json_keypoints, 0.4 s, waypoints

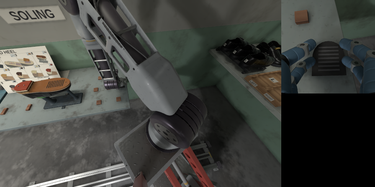R 759 -24 44, 55 -37 -75, -55 -83 1, 39, tips 18 -28 147, 18 27 147, -18 34 148, -18 -33 147. Base. Camera 241 148 644, 45 -33 -83, -60 -80 0
{"arm": {"points": [692.8, 20.7, 134.0, 775.4, 0.7, 44.2, 742.7, -48.6, 44.6], "thumb": [18.5, -27.9, 146.9], "index": [18.4, 27.2, 146.6], "middle": [-18.4, 33.8, 147.5], "ring": [-18.4, -32.7, 147.2]}, "base": [0.0, 0.0, 0.000]}

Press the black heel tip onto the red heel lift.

{"arm": {"points": [692.7, 20.8, 144.0, 775.9, 1.7, 54.3, 741.9, -49.5, 54.7], "thumb": [18.4, -28.7, 147.1], "index": [18.4, 29.0, 146.9], "middle": [-18.4, 20.7, 145.6], "ring": [-18.4, -22.8, 146.2]}}
